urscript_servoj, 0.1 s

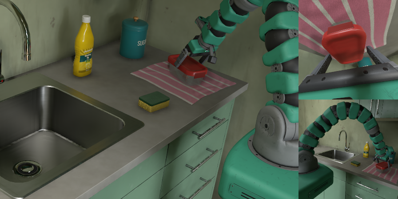R joints 30 15 16 23 -16 4 -21, 565 -420 75, 49 -18 -85, 37 93 2, 110. Torso joints 419. Camera -250 1167 797, 47 -76 -45, -81 -57 13
servoj([0.5195, 0.2558, 0.2758, 0.4070, -0.2735, 0.0738, -0.3722])
rq_move(0)
set_torso([0.419])

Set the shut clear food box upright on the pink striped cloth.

servoj([0.5751, 0.2221, 0.2447, 0.4294, -0.2731, 0.0810, -0.3453])
